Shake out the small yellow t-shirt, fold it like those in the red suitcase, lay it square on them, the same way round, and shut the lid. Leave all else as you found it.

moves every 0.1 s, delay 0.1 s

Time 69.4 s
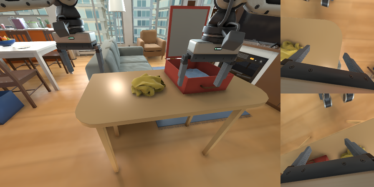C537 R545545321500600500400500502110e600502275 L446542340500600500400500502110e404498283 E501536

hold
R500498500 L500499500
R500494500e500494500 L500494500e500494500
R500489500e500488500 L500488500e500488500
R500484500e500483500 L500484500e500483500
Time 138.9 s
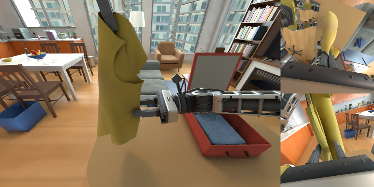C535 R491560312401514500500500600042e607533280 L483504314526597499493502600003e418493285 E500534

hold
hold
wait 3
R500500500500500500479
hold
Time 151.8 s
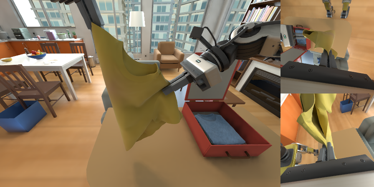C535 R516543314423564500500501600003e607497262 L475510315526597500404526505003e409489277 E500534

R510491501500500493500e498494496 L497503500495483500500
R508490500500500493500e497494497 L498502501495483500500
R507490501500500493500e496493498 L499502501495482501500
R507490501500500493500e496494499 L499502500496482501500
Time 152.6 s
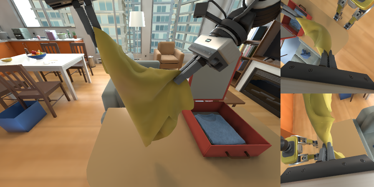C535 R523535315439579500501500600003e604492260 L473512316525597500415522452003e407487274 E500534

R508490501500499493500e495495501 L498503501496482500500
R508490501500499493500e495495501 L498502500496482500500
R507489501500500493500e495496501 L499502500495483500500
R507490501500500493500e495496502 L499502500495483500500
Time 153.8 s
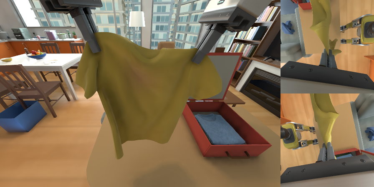C535 R534520316469595500500500600003e597486263 L471516316524597500481505402003e407484269 E500534

R507490501500500493500 L498502500495483500500
R507490501500500493500 L498502501496483500500
R505494500 L499502500498489500500
R502498500
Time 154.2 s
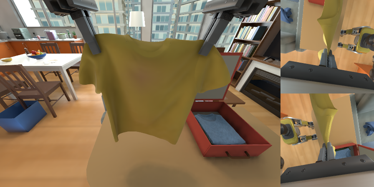C535 R536517316476597500500500600003e594484263 L471517316525597500500500400003e407483268 E500534

L500500500
hold
hold
hold
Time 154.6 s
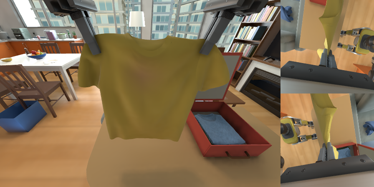C535 R537517316476597500500500600003e594484263 L471517316524597500500500400003e407483268 E500534

hold
hold
hold
hold
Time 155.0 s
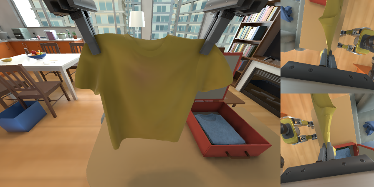C535 R537517316476597500500500600003e594484263 L470517316524597500500500400003e407483268 E500534

hold
hold
hold
hold
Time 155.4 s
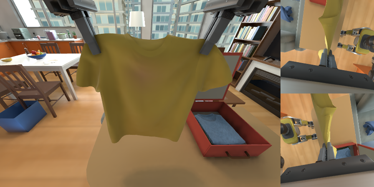C535 R537517316476597500500500600003e594484263 L470517316524597500500500400003e407483268 E500534

hold
hold
hold
hold
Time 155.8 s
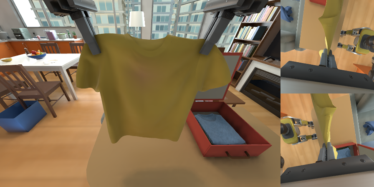C535 R537517316476597500500500600003e594484263 L470517316524597500500500400003e407483268 E500534

hold
hold
hold
hold
hold
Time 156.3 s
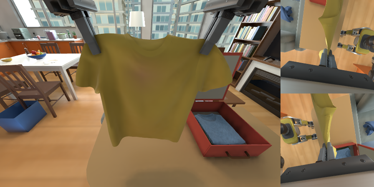C535 R537517316476597500500500600003e594484263 L470517316524597500500500400003e407483268 E500534

hold
hold
hold
hold
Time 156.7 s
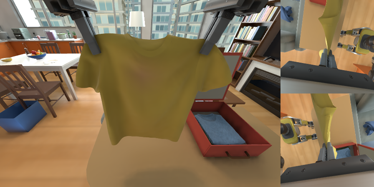C535 R537517316476597500500500600003e594484263 L471517316524597500500500400003e407483268 E500534

hold
hold
hold
hold
hold
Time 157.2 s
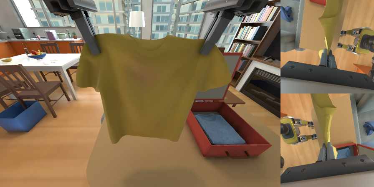C535 R537517316476597500500500600003e594484263 L471517316524597500500500400003e407483268 E500534

hold
hold
hold
hold
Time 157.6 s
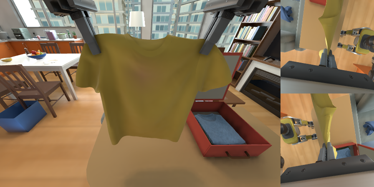C535 R537517316476597500500500600003e594484263 L471517316524597500500500400003e407483268 E500534

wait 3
R501495513512500498500 L498495513511500502500
R503487532525500496500e502499496 L497487533524500504500
R502467570535500497500 L498467570535500502500e514491500
R501453598539500499500 L500453598539500501500e526494512
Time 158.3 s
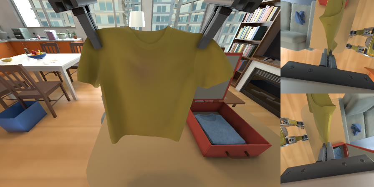C535 R537510332479593531500468595003e592483264 L470510333522593530499531405003e409481268 E500534

R500466573526500499500 L499466573527500501500e520498512
R500493521508500500500 L500493522509500500500
R500532464489500500500 L500532464489500499500
R500567426475500500500 L500567425474500500500e468509487
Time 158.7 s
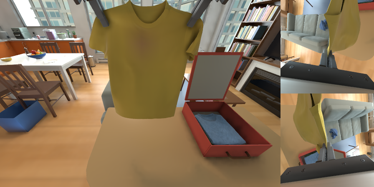C535 R537507344479587544500455589003e591484266 L470507344521587544499545411003e411481269 E500534

R501573423472500500500 L499572423472500500500e470511488
R501543453483500500500 L499543454482500500500
R500503496498500500500 L500503496497500500500
R499458545515500500500 L501458545515500500500
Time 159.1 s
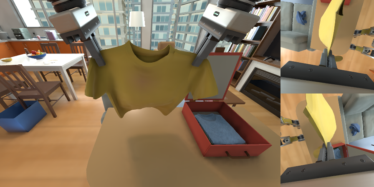C535 R537522328479594526500473596003e599488263 L470522328521594526499526404003e403484267 E500534

R500426580527500500500 L501426580528500500500e533487512
R500433571525500500500 L500433571526500500500e532489511
R500467535513500500500 L499466535514499500500
R500511487497500500500 L500511488497499500500
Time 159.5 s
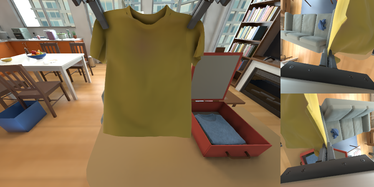C535 R537501350479584550500448586003e588483268 L470501350521584550500552414003e415480270 E500534

R500554442480500500500e528508484 L500554442480500500500
R501578417471500500500e535515481 L500577417470501500500
R501557437478500500500 L499557437477500500500
R501521476 L499521476
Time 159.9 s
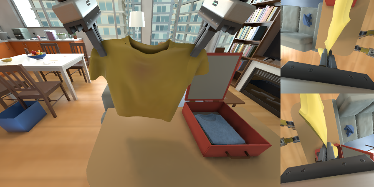C535 R537525324479595523500476597003e599488263 L470525325521595523500523403003e403484267 E500534

R500475528508500500500 L500475528508500500500e512493503
R499436570524500500500 L501436570524500500500e528487508
R499424580529500500500 L500424581530500500500e534488512
R500452550519500499500 L500452551520500500500
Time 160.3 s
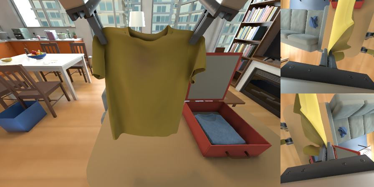C535 R537505346479586546500453588003e590484267 L470505346521587545500547412003e413481270 E500534

R500492509504500499500 L500491509505500500500
R500538464488500500500 L500538463488500500500
R501572432476501500500e534514484 L500571432476500500500e468510489
R501560442480500500500e526512487 L499560442479500500500e476509491
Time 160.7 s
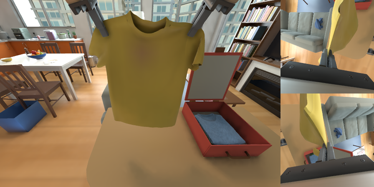C535 R537517335480592535500464593003e596486265 L470517335521591535500536407003e407483268 E500534

R500526474491500500500 L499526474
R500502510501500500500 L500502510501500500500
R500492535508500500500 L500492535509500500500
R500492548512500500500 L500492548513500500500
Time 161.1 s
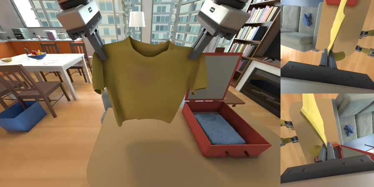C535 R537522338479591535500464593003e596488266 L470522338521591535500536407003e406484269 E500534

R500495549514500500500e489501514 L501496549514500500500e512502513
R500498534510500500500e493501508 L500498535510500500500
R501499514505500500500 L500498514
hold
